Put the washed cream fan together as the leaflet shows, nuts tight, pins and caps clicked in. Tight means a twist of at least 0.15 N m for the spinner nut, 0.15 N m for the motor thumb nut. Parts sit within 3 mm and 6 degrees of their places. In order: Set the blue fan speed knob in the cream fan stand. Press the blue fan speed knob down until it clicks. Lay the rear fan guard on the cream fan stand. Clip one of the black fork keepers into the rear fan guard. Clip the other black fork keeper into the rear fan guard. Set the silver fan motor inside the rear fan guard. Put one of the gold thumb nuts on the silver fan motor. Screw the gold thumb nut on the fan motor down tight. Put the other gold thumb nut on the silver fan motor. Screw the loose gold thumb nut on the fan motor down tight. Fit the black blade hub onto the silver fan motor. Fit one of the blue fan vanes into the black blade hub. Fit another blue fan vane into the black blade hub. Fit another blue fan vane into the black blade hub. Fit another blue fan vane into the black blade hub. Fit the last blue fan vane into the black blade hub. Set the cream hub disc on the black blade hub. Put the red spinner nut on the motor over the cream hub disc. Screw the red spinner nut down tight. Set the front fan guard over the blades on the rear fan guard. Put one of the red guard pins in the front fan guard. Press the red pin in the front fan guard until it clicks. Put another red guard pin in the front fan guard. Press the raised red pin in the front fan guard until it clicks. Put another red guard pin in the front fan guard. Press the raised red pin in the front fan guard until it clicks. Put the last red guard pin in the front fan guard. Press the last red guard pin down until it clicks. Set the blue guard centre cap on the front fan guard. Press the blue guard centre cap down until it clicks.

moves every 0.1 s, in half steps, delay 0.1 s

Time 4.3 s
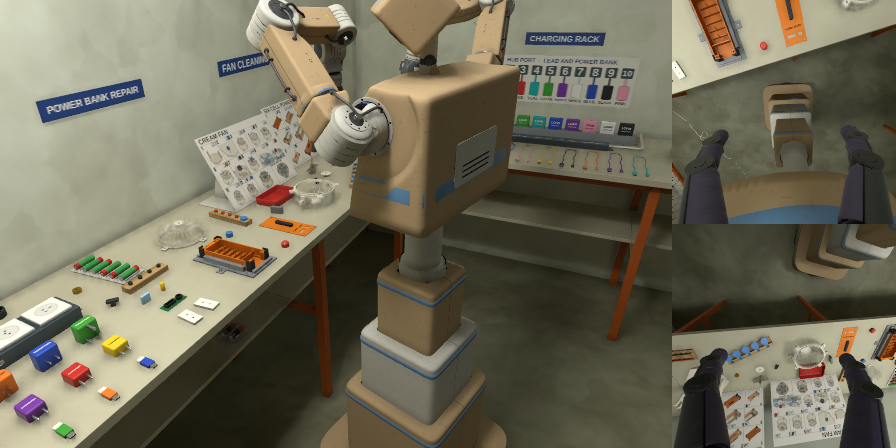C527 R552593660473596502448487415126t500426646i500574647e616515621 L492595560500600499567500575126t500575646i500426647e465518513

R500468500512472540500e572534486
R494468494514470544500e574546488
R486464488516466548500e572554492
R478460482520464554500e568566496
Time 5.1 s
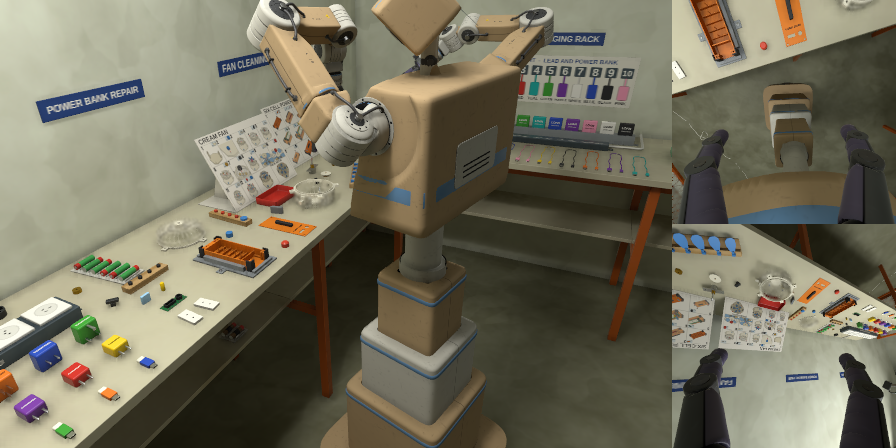C527 R544578656418557495503495400126t500426646i500574647e644536617 L492595560500600499567500575126t500575646i500426647e464518513

R440500486474496540500e492612554
R424546496442506518500e462620574
R404576487432502500500e430606580
R392592463442490488500e408588579
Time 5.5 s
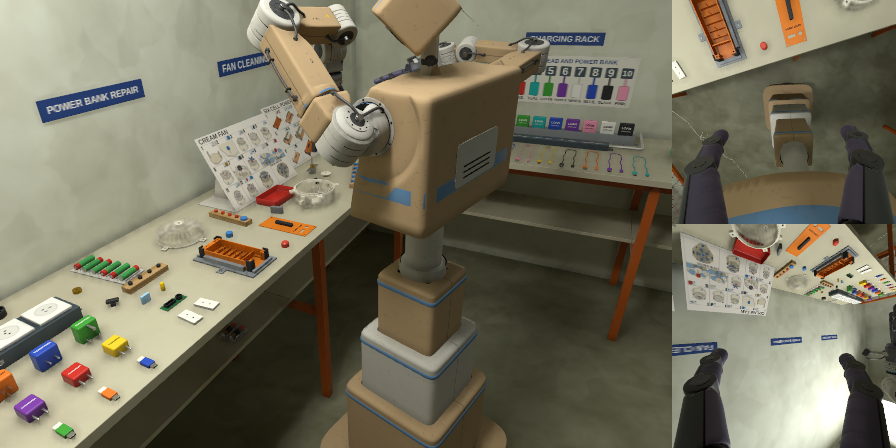C527 R531576652406530484512485402126t500426646i500574647e644557626 L492595560500600500567500575126t500575646i500426647e464518513

R390604439454480480500e390570571
R392602419466472474500e374546563
R399600405478468468500e366526549
R411598397488466464500e358510539
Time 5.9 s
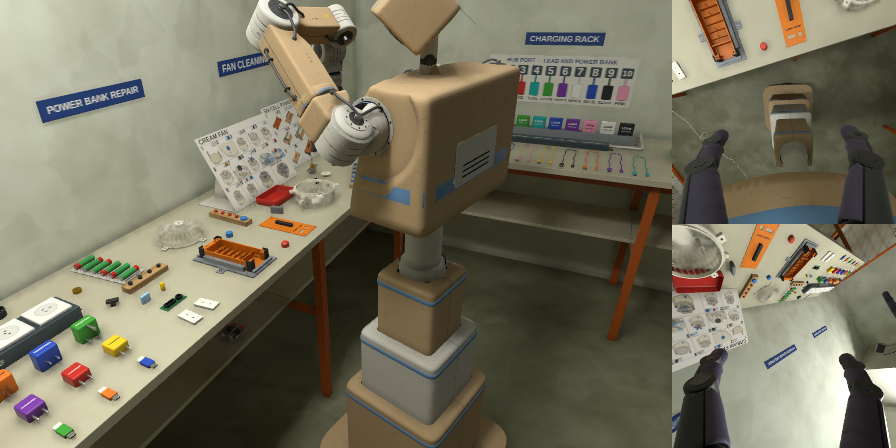C527 R508597641414531460520450416126t500426646i500574647e622572642 L492595560500600499567500575126t500575646i500426647e464518513

R427594394496466460500e356496525
R443588400506468458500e360480511
R460582414516470456500e362464499
R476574436524472458500e370452487
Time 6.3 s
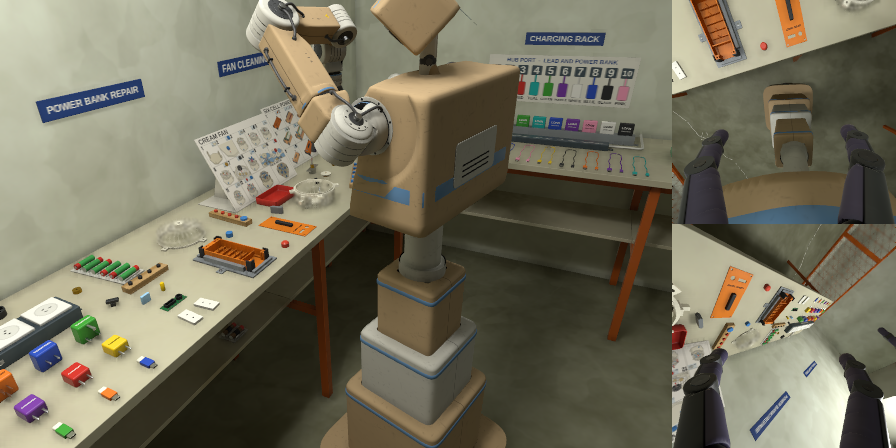C527 R493618620437549440525439425126t500426646i500574647e592572647 L492595560500600499567501575126t500575646i500426647e464518513

R488564458530476458500e378448475
R494552480536480462500e388442463
R500542500538484466500e400444455
R502530516542488468500e408440449
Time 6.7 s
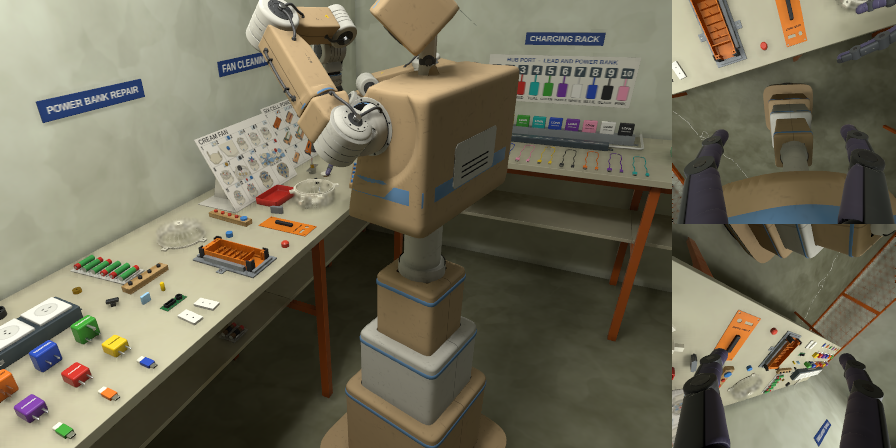C527 R490632611463572441523445419126t500426646i500574647e568562643 L492595560500600499567501575126t500575646i500426647e465518513

R502516528544490472500
R500502538544494476500
R500494542540496480500
R498486544538496484500e450458446
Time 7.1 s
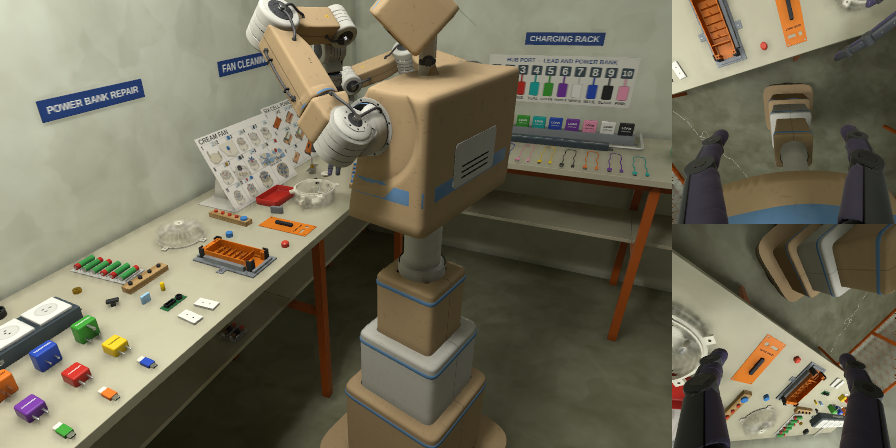C527 R490638618488593466520469407126t500426646i500574647e552551633 L492595560500600499567501575126t500575646i500426647e465518513

R498480540534498488500
R498476538532500490500
R498478530526500494500
R498478524520500496500
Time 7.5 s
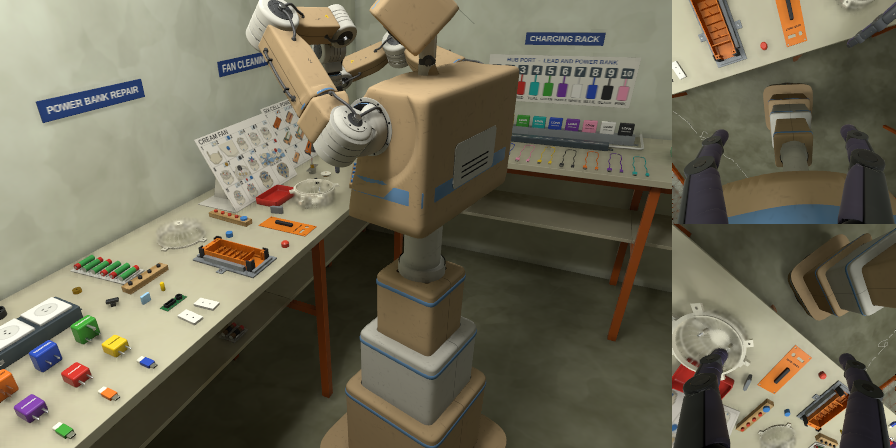C527 R490635628497599489519490402126t500426646i500574647e544544624 L492595560500600499567501575126t500575646i500426647e465518513

R500484516514500496500
R500490506
hold
hold
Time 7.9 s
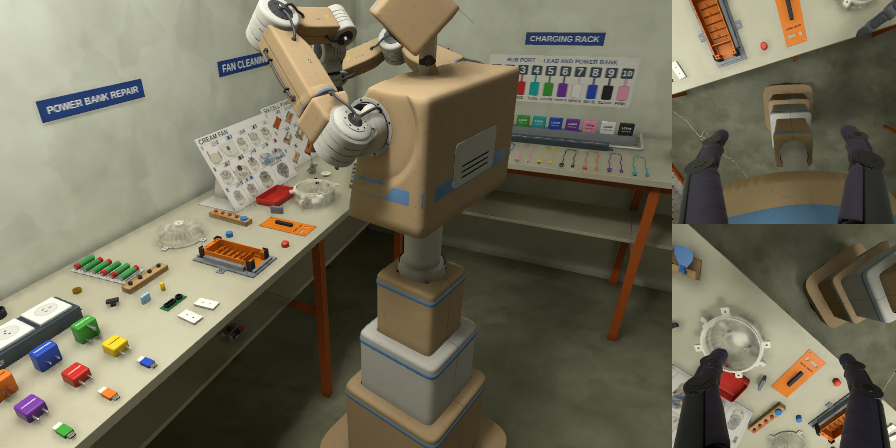C527 R490633632500600499519499402126t500426646i500574647e542541620 L492595560500600499567501575126t500575646i500426647e465518513

hold
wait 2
R504496494
hold
R504496496
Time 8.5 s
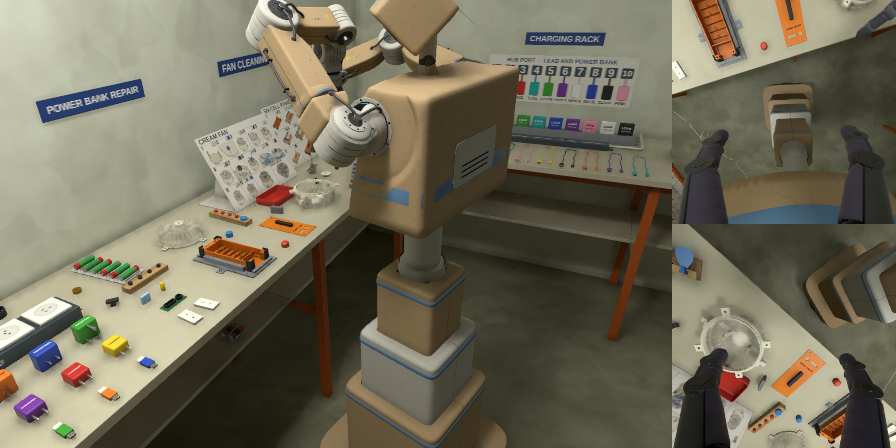C527 R490632632500600500519500402126t500426646i500574647e542541620 L492595560500600499567500575126t500575646i500426647e465518513

hold
hold
Rt500505500i500494500 L494506490500484500500e492498492
Rt500512500i500488500 L484514482500466500500e486492480
L474522472502448500500e480490470
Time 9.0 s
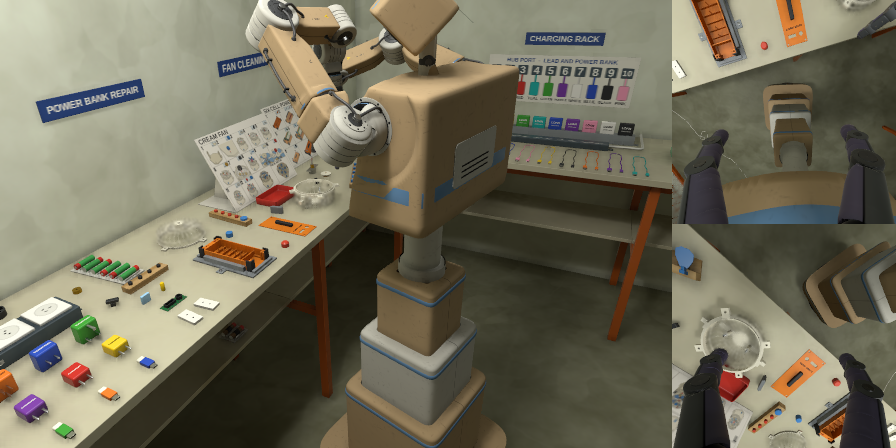C527 R490632632500600500519500402126t500426646i500574647e542541620 L492595560500600499566500575126t500575646i500426647e464518513

Rt500510500i500489500 L468526466502436500500e472498468
Rt500507500i500489500 L464530464500428500500e460512472
R502496496t500506500i500489500 L462530464500428498500e456524480
Rt500505500i500489500 L462530466500428500500
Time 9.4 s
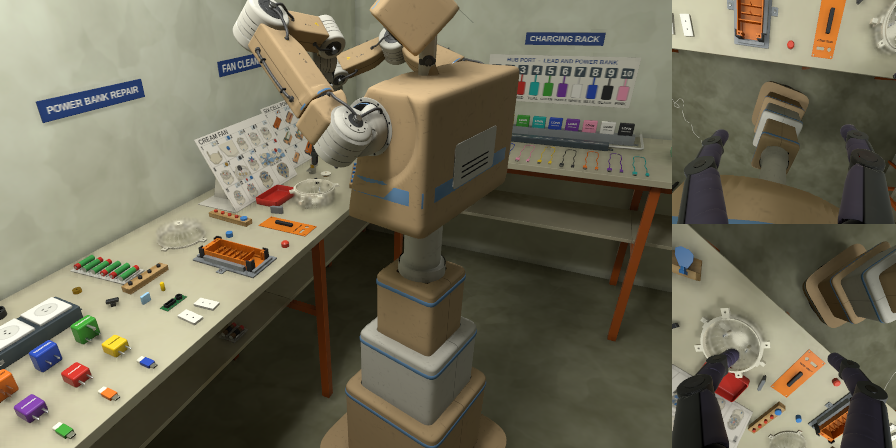C527 R490632632500600500519500402101t500440646i500558647e542541620 L485601554500600500526500597126t500575646i500426647e459518507

Rt500506500i500489500 L464532464500426500500
Rt500507500i500489500 L466532464500426500500
Rt500508500i500489500 L466530466500428500500e468518472
Rt500508500i500489500 L464530466500428500500e476508470
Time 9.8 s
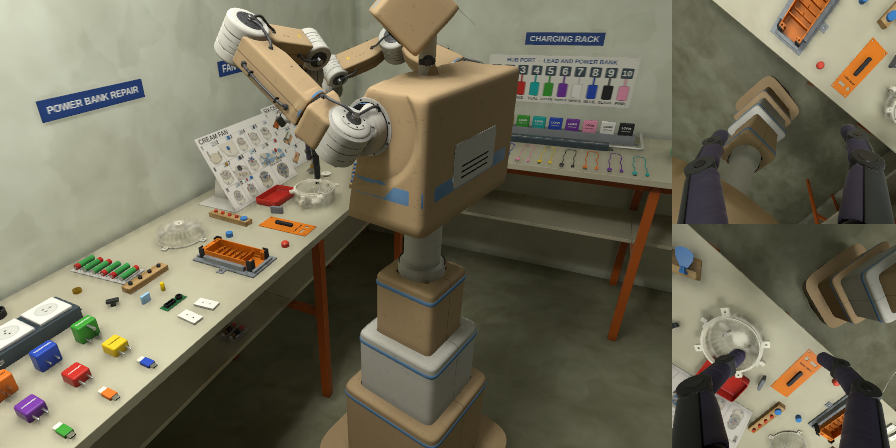C527 R490632632500600500519500402081t500448646i500545647e542541620 L477608547500600500474500596126t500575646i500426647e449523502

Rt500508500i500488500 L464530466500428500500e474514470
Rt500508500i500488500 L466530466500428500500e470524474
Rt500508500i500495500 L464532464498426500500e468528472
Rt500511500i500494500 L466530466500428500500
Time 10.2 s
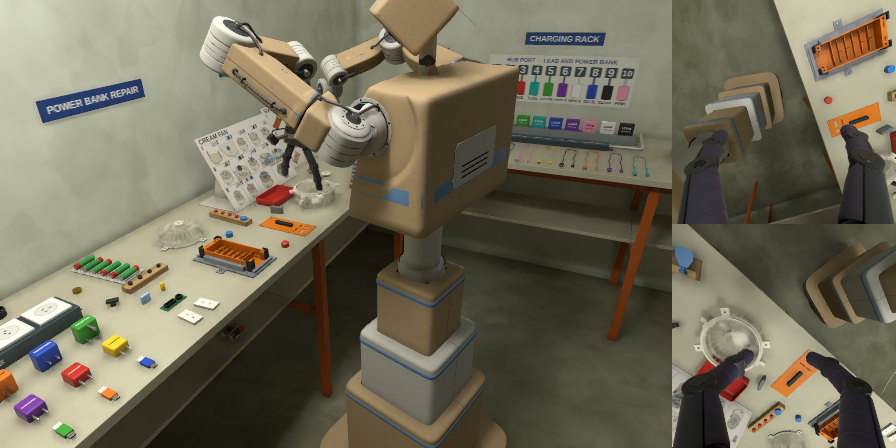C527 R490632631500600500519500402061t500456646i500534647e542541620 L470614541500600501434500575126t500575646i500426647e443526495

Rt500512500 L466530466500428500500
Rt500505499i500498499 L466530466500426500500
Rt500508498i500485496 L464530466500426500500
Rt500504500i500499500 L464530466500428500500
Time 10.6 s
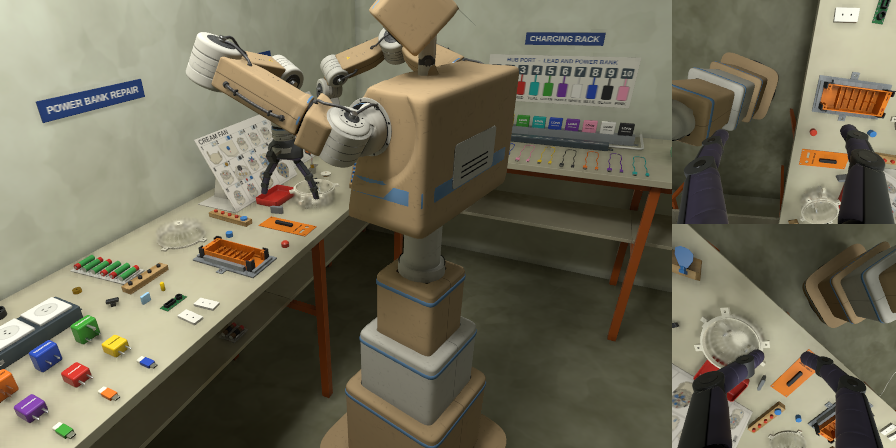C527 R490632631500600500519500402041t500470646i500527647e542541620 L461622533501600501403500525126t500575646i500426647e437533489

Rt500511498i500486496 L466532466500428500500e480526466
Rt500501501i500506502 L466530466498428500500
Ri500505501 L466530466498428500500
L466530468500428502500
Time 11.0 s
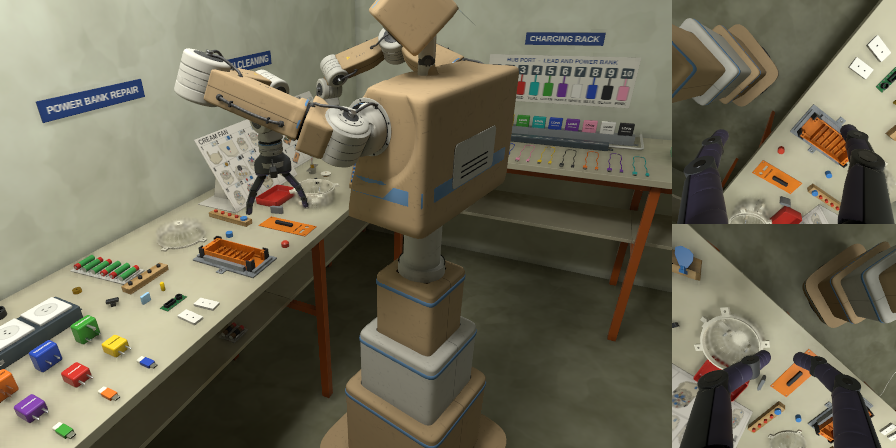C527 R490632631500600500519500402023t500477645i500518645e542541620 L453629527501600500404501474126t500575646i500426647e433538481

L468528468500432502500
L474522474500444500500
L482514482500462500500
L492506490500480502500
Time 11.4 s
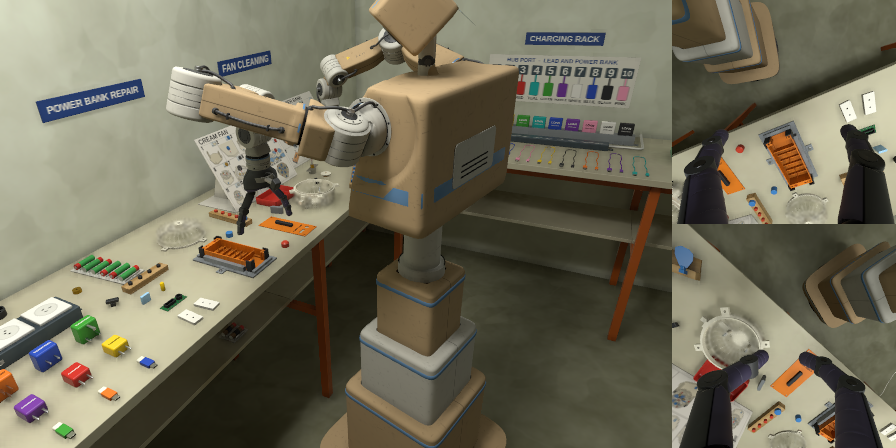C527 R490632631500600500519500402034t500474646i500525646e542541620 L447635521500600500424500435126t500575646i500426647e430544474

L500500496500492502500
hold
hold
hold
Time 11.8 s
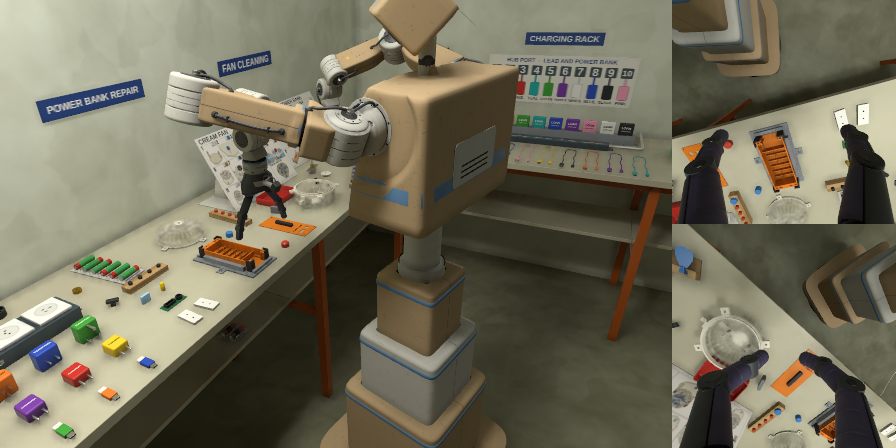C527 R490632631500600500519500402035t500474646i500525646e542541620 L445636519500600500433500425126t500575646i500426647e429546472

hold
R504498500 L504496502
R506498502 L506494502
L506494500
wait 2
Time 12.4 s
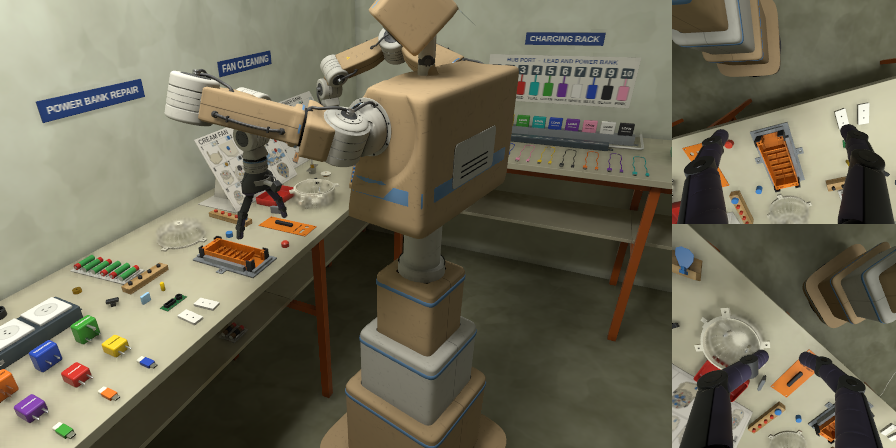C527 R490632632500600500519500402035t500474646i500525646e542541621 L445636519500600500433500426126t500575646i500426647e429545473

hold
B503502504
B509507512
B516512522
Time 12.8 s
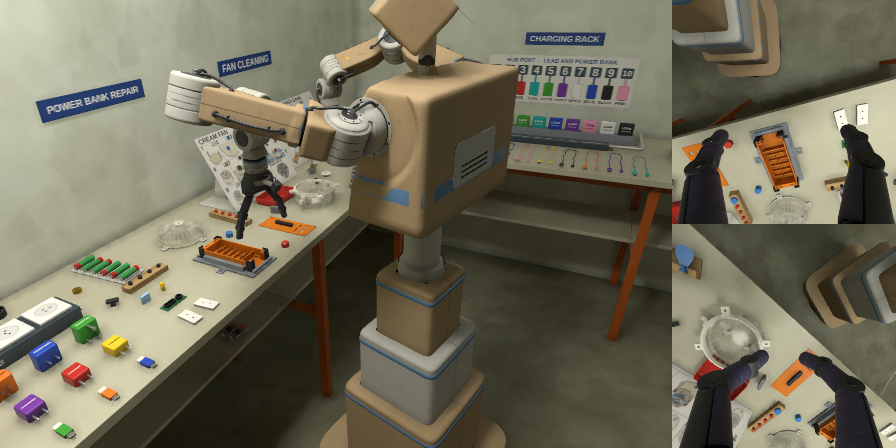C527 R488632631500600500520500402035t500474646i500525646e541541621 L445636518500600500434500425126t500575646i500426647e429545472

B523517531
B529522540
B533527546
B536529550
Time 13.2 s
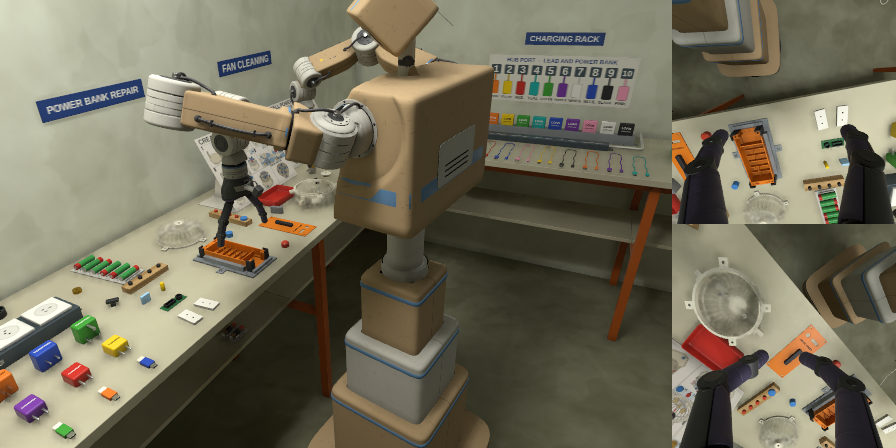C527 R464632626500600499529499404035t500474646i500525646e521541620 L432636509500600500441500419126t500575646i500426647e422545463

B538530553
B538530553
B538530551
B534527546
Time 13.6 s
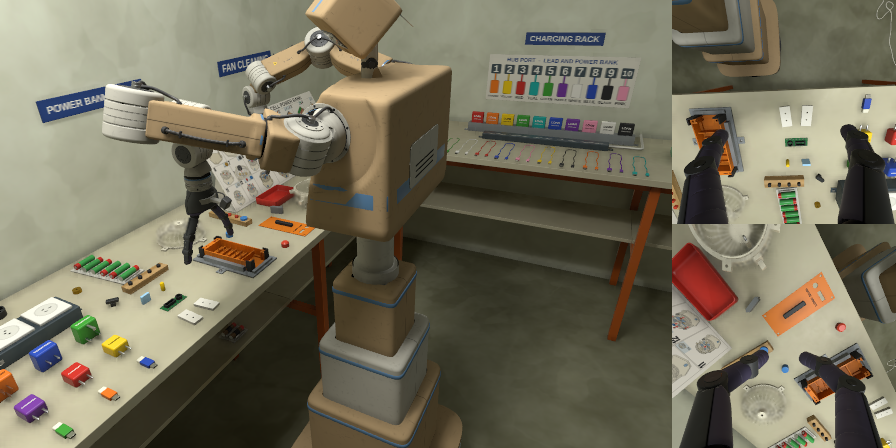C527 R434632614500600500542500409035t500474646i500525646e487541615 L417636494500600500453500412126t500575646i500426647e413545445

B529523541
B524518533
B516512522
B509507512
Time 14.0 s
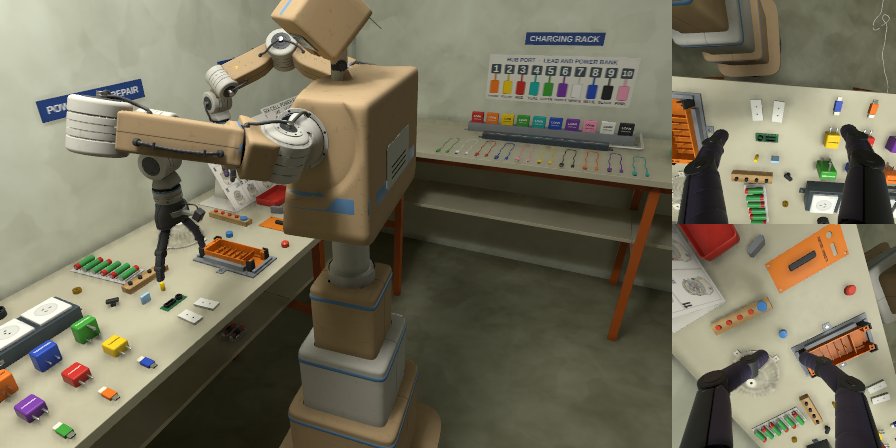C527 R407632600501600500552500415035t500474646i500525646e461541608 L404636478500600501464500407126t500575646i500426647e407545430

hold
hold
hold
hold
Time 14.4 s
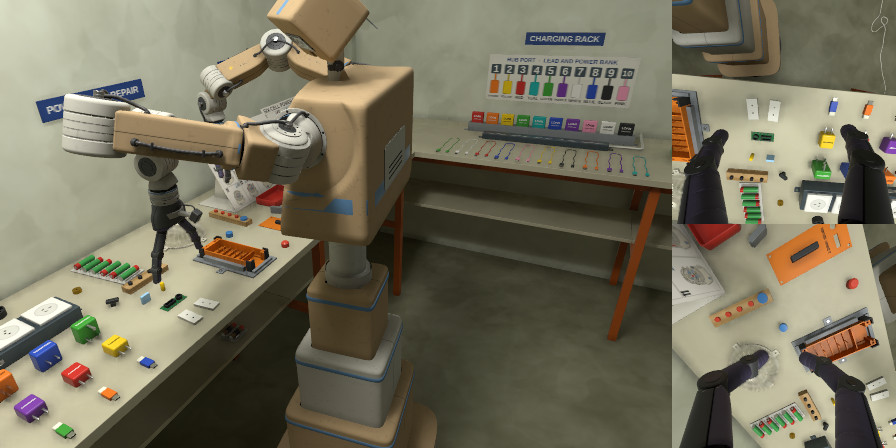C527 R403632597500600500554500416035t500474646i500525646e456540607 L403636476500600500465500406126t500575646i500426647e405545427

hold
E493500
E474500
E445500
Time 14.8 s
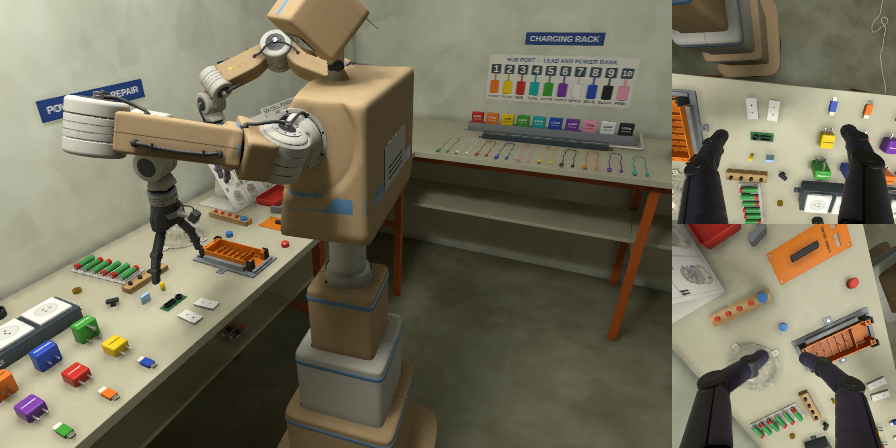C527 R403632597500600500554500416035t500474646i500525646e456541606 L403636476500600500465500406126t500575646i500426647e405545427

E413500
E383500
E359500
E342500
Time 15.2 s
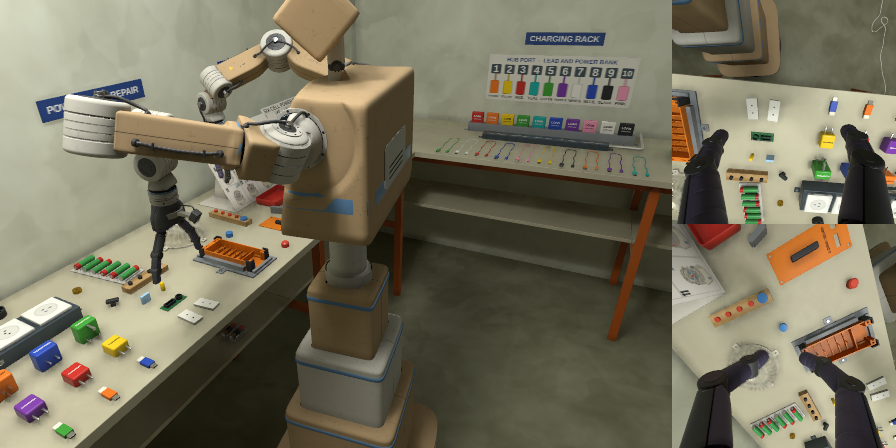C527 R403632597500600500554500416035t500474646i500525646e456541606 L403636476500600500465500406126t500575646i500426647e406545427

E333500
E334500
E344500
E362500
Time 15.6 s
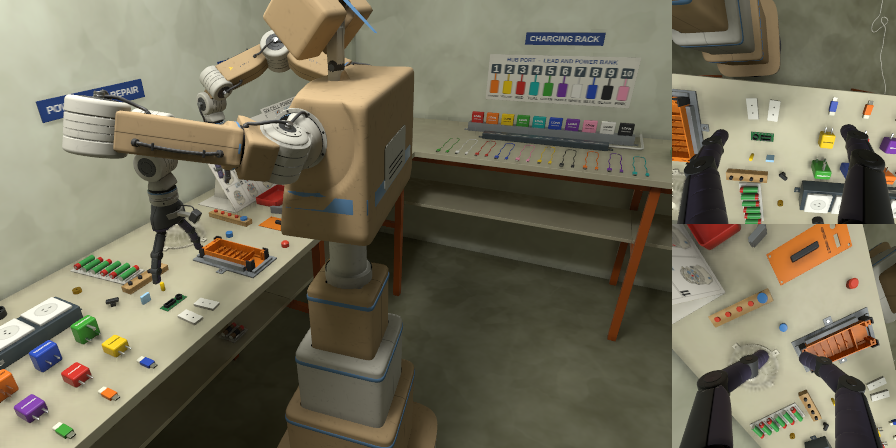C527 R403632597500600500554500416035t500474646i500525646e456541606 L403636476500600500465500406126t500575646i500426647e406545427

E388500
E419500
E452500
hold
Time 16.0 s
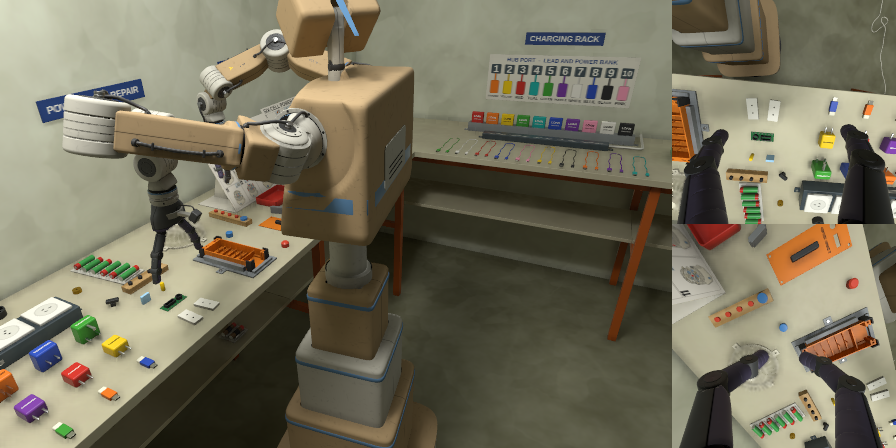C527 R403632597500600500554500416035t500474646i500525646e456541606 L403636476500600500465500406126t500575646i500426647e406545427

hold
hold
hold
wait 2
R504522501e491526501
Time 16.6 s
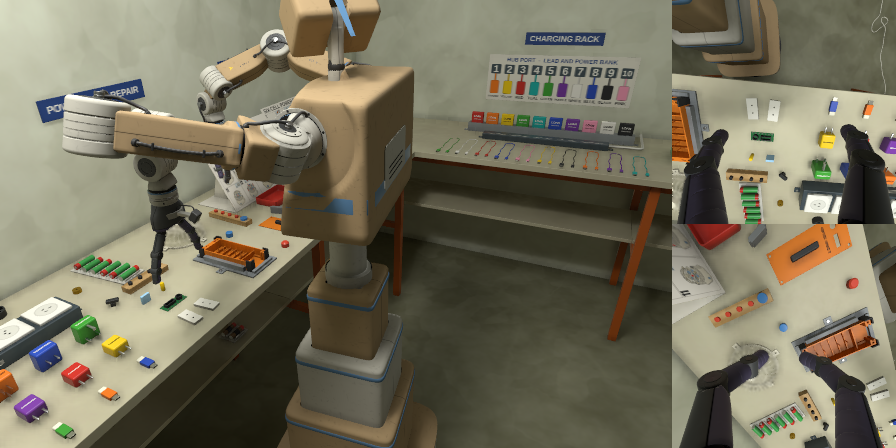C527 R403632597500600500554500416035t500474646i500525646e456541606 L403636476500600500465500406126t500575646i500426647e406545427

R504550500e485552507
R503580499e481574506
R502598501e480588501
R503606499
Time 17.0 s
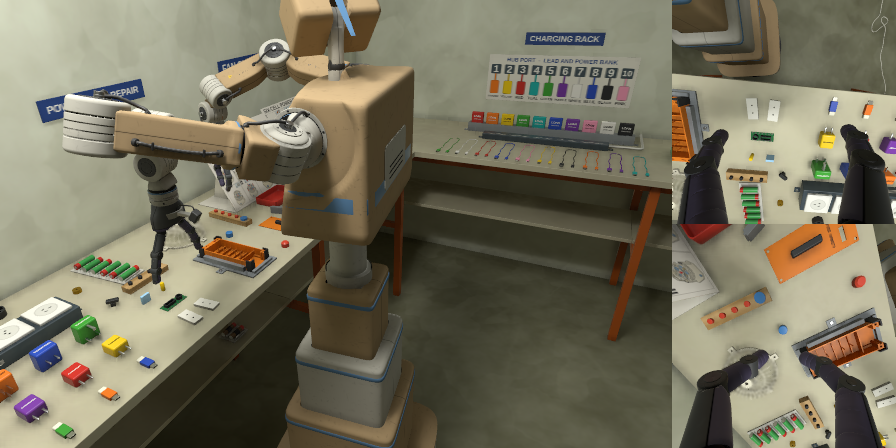C527 R403642597501600500554499416035t500474646i500525646e453549608 L403636476500600500465500406126t500575646i500426647e406545427

R503604499501498503500
R503584499e490574486
R504558500
R504530500
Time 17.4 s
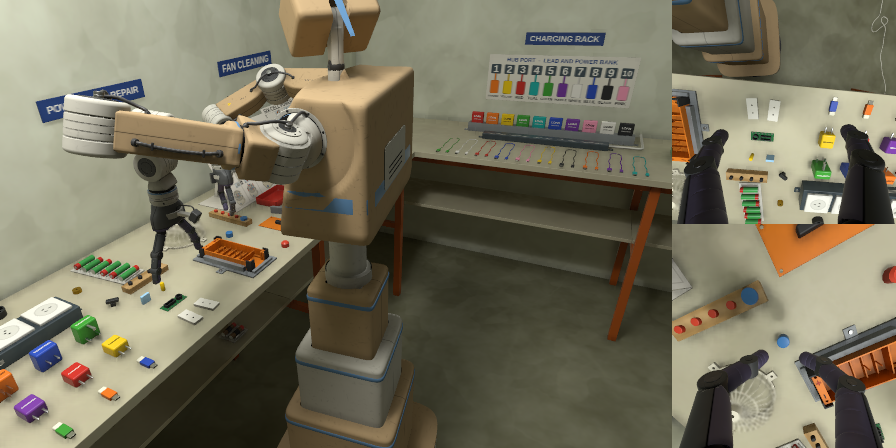C527 R403663597501600500555500416035t500474646i500525646e451566606 L403636476500600500465500406126t500575646i500426647e406545427

hold
R504498501
R504498501
R502500501
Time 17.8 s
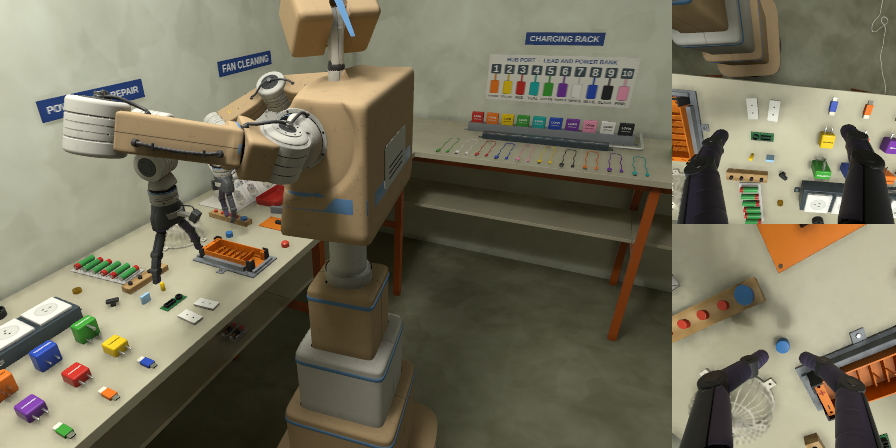C527 R403667597500600500555500416035t500474646i500525646e451569606 L403636476500600500465500406126t500575646i500426647e406545427

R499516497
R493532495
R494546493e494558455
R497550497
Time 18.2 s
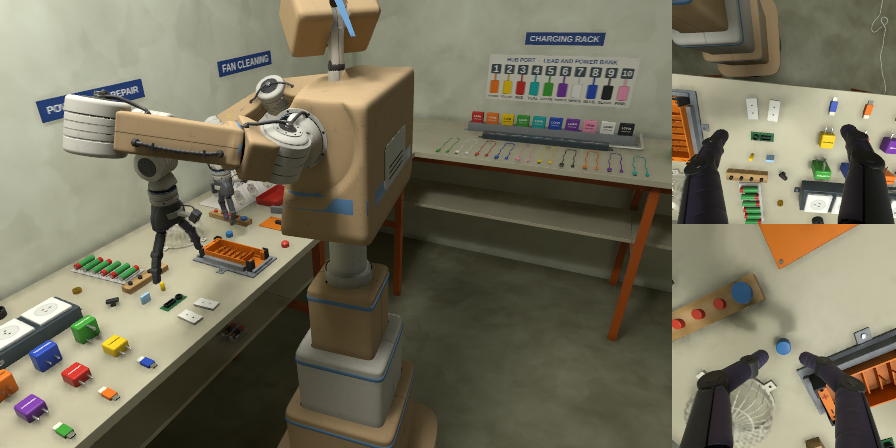C527 R402669596500600500555500416035t500474646i500525646e450573602 L403636476500600500465500406126t500575646i500426647e406545427

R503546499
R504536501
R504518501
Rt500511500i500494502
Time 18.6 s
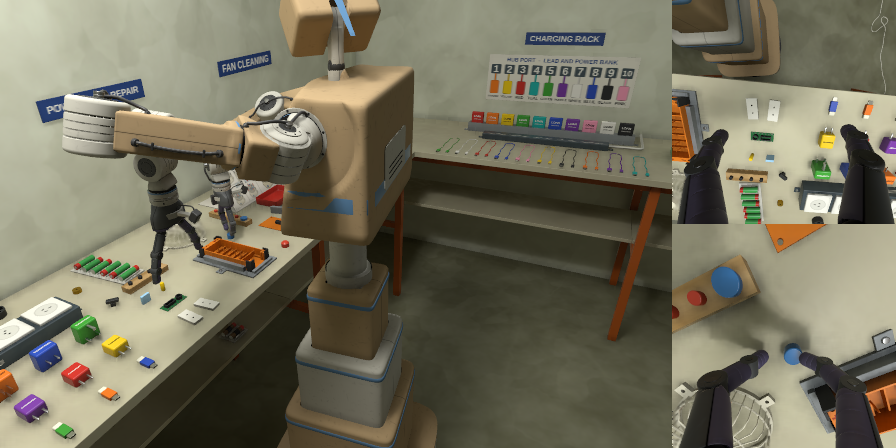C527 R401679596500600500555499416035t500474646i500525645e450582595 L403636476500600500465500406126t500575646i500426647e405545427

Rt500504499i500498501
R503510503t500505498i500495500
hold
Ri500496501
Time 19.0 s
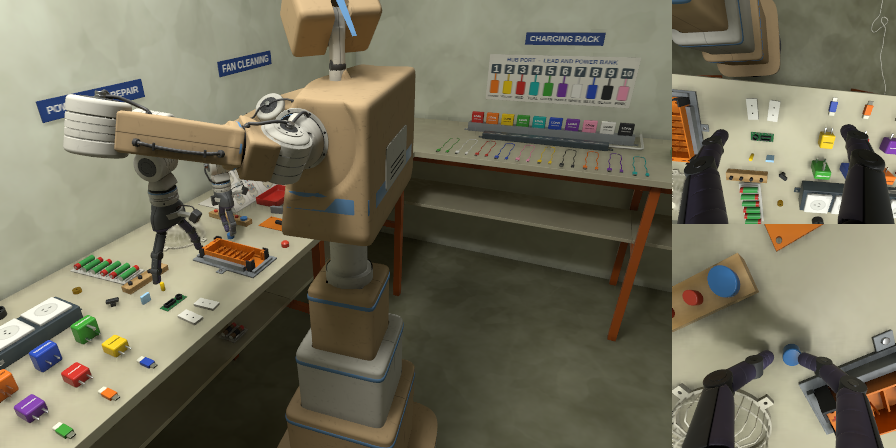C527 R401680595501600499555499416027t500480645i500524644e450583595 L403636476500600500465500406126t500575646i500426647e405545427

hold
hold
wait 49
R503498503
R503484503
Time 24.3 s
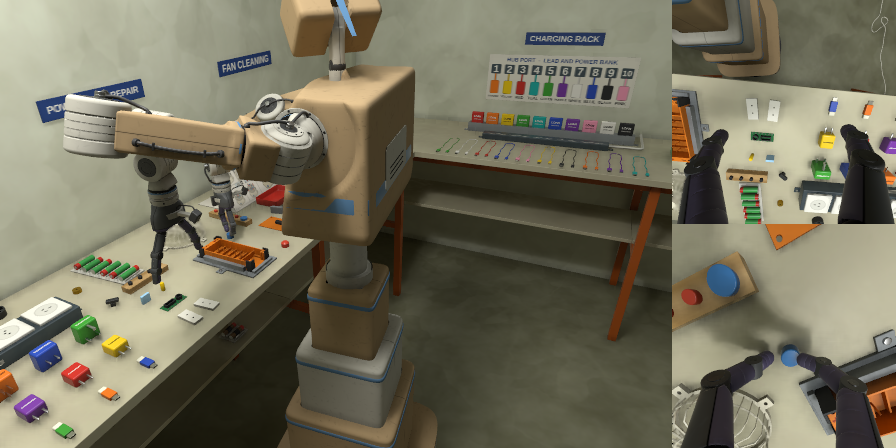C527 R401680595500600499555499416025t500480644i500522643e450583594 L403636476500600500465500406126t500575646i500426647e405545427

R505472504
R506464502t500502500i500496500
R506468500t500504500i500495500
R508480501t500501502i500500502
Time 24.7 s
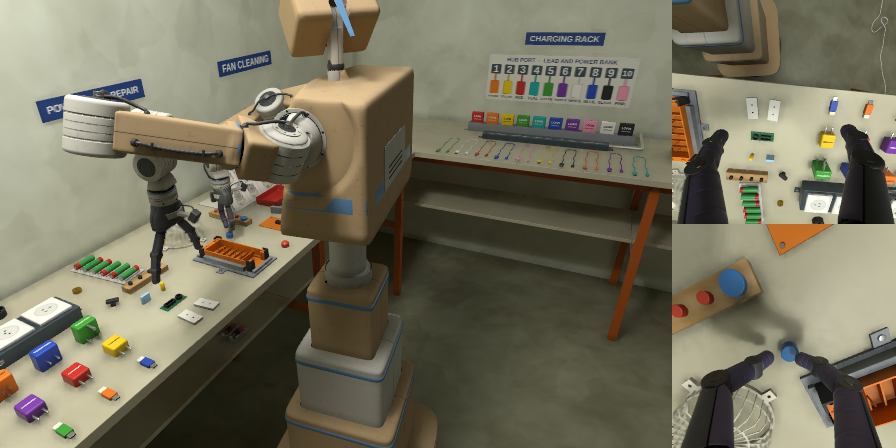C527 R400676596500600500555500416022t500481644i500520645e450579598 L403636476500600500465500406126t500575646i500426647e405545427

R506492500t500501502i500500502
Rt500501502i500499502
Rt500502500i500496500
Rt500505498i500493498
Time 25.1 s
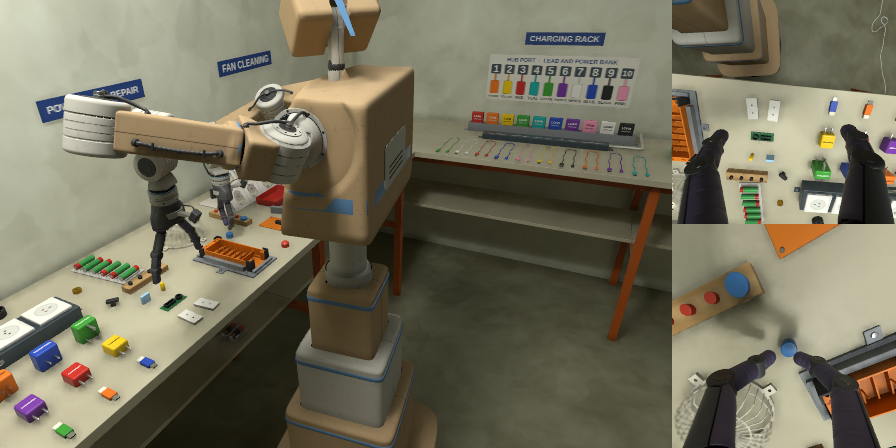C527 R400674596500600500555500416019t500483646i500518646e450577599 L403636476500600500465500406126t500575646i500426647e406545427

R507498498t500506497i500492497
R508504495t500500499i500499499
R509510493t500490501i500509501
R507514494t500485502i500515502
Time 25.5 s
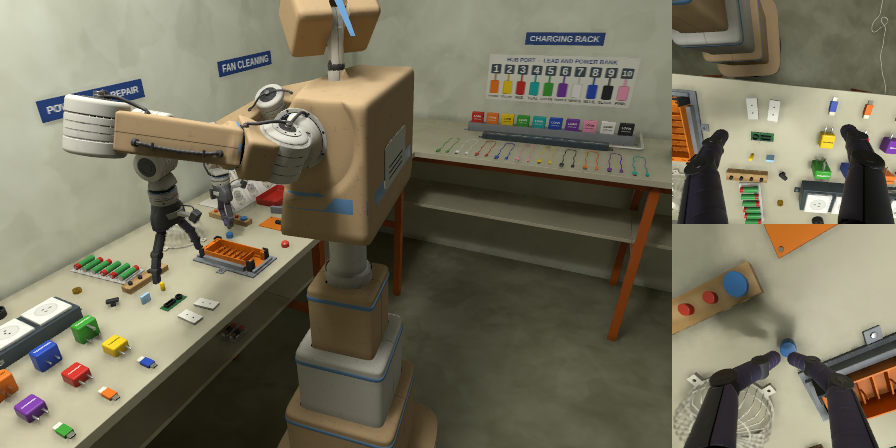C527 R400674595500600500555500416007t500488644i500512645e450577599 L403636476500600500465500406126t500575646i500426647e406545427

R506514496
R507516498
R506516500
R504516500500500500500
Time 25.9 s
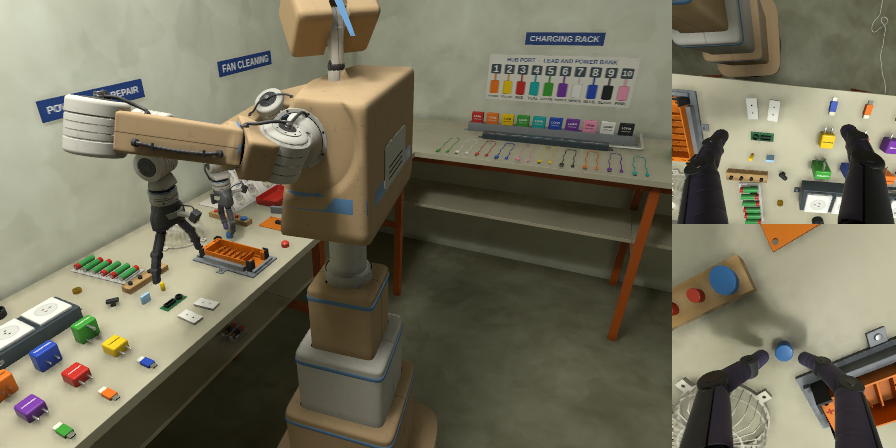C527 R401677594500600500555500416033t500474646i500524646e450580597 L403636476500600500465500406126t500575646i500426647e406545427

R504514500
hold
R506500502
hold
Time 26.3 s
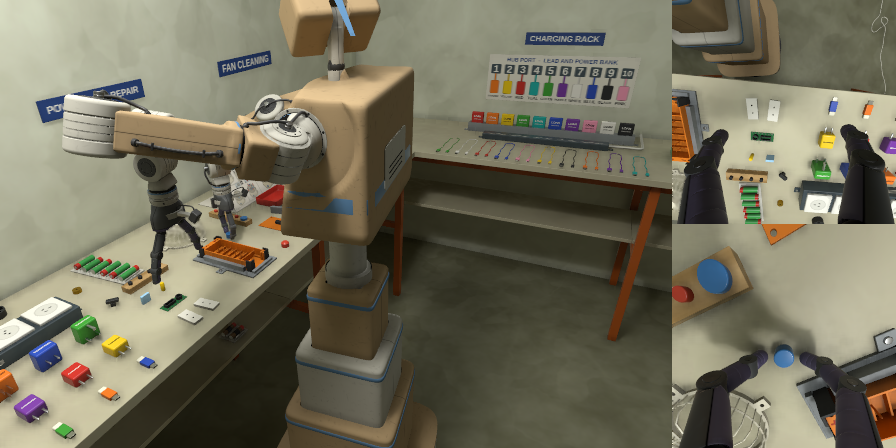C527 R401681594500600500555500416036t500473646i500526646e450584594 L403636476500600500465500406126t500575646i500426647e406545427

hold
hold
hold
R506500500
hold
